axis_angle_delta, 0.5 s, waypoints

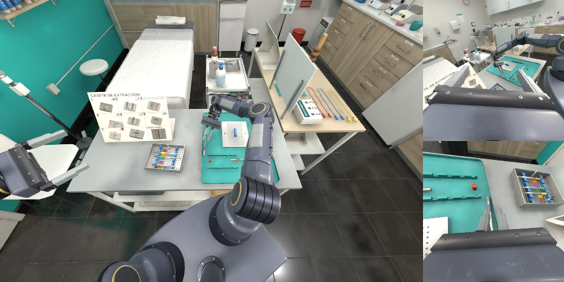R 492 -282 68, -42 65 -64, 62 72 32, 15. L 413 174 436, 25 -96 -16, -94 -20 -27, 110. Base. Head -32 55. Camera 34 -38 785, 49 -30 -82, -52 -85 0

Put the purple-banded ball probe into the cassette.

right position: 0.1 -1.8 -0.2; rotation: 0.14 -0.08 0.99 5.2
left position: 0.0 0.0 0.0; rotation: -0.51 -0.73 -0.45 0.1
base: 0.0 0.0 0.0
